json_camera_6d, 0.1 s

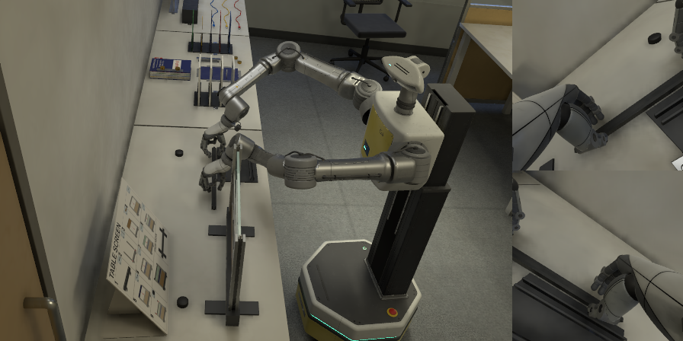R -179 -74 2153, 1 82 57, -100 4 -4, 25, tips 15 30 134, 26 71 135, 6 71 135, -11 43 71. L -164 67 1973, 0 80 60, 100 -4 5, 24, tips 15 -30 134, 25 -71 135, 7 -71 135, -11 -43 71. Base. Camera 1317, 9 -79 -61
{"right": {"position": [-0.179, -0.074, 2.153], "rotation": [0.060, 0.572, -0.818, -0.998, 0.042, -0.044], "gripper": 0.025, "thumb": [0.015, 0.030, 0.134], "index": [0.026, 0.071, 0.135], "middle": [0.006, 0.071, 0.135], "ring": [-0.011, 0.043, 0.071]}, "left": {"position": [-0.164, 0.067, 1.973], "rotation": [-0.059, -0.601, 0.797, 0.998, -0.038, 0.045], "gripper": 0.024, "thumb": [0.015, -0.030, 0.134], "index": [0.025, -0.071, 0.135], "middle": [0.007, -0.071, 0.135], "ring": [-0.011, -0.043, 0.071]}, "base": [0.000, 0.000, 0.000]}

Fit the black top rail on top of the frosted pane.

{"right": {"position": [-0.178, -0.072, 2.152], "rotation": [0.060, 0.572, -0.818, -0.998, 0.042, -0.043], "gripper": 0.025, "thumb": [0.015, 0.030, 0.134], "index": [0.026, 0.071, 0.135], "middle": [0.006, 0.072, 0.135], "ring": [-0.011, 0.043, 0.071]}, "left": {"position": [-0.164, 0.068, 1.972], "rotation": [-0.059, -0.601, 0.797, 0.998, -0.038, 0.045], "gripper": 0.024, "thumb": [0.016, -0.030, 0.134], "index": [0.025, -0.071, 0.135], "middle": [0.007, -0.071, 0.135], "ring": [-0.011, -0.044, 0.070]}, "base": [0.000, 0.000, 0.000]}
